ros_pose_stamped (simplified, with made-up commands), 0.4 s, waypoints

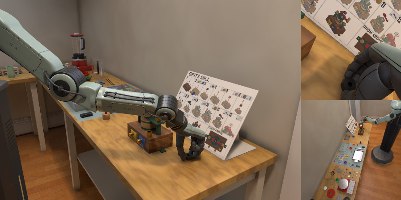R -20 -716 800, -1 0 -100, 43 -90 0, 27, tips 19 33 149, 31 79 150, 8 79 150, -13 48 73. Base. Camera -849 -451 1327, 94 -13 -33, -14 -99 0
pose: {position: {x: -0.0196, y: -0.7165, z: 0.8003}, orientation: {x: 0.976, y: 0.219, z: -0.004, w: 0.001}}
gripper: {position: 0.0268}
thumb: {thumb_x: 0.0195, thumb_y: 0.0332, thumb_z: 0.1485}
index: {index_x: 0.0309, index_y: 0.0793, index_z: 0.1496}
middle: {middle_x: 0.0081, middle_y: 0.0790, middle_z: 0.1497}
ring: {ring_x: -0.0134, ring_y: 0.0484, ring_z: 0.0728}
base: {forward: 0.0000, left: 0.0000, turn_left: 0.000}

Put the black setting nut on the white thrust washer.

pose: {position: {x: -0.0131, y: -0.7147, z: 0.8304}, orientation: {x: 0.975, y: 0.223, z: -0.004, w: 0.002}}
gripper: {position: 0.0119}
thumb: {thumb_x: 0.0204, thumb_y: 0.0451, thumb_z: 0.1457}
index: {index_x: 0.0300, index_y: 0.0730, index_z: 0.1479}
middle: {middle_x: 0.0080, middle_y: 0.0732, middle_z: 0.1479}
ring: {ring_x: -0.0135, ring_y: 0.0500, ring_z: 0.0685}
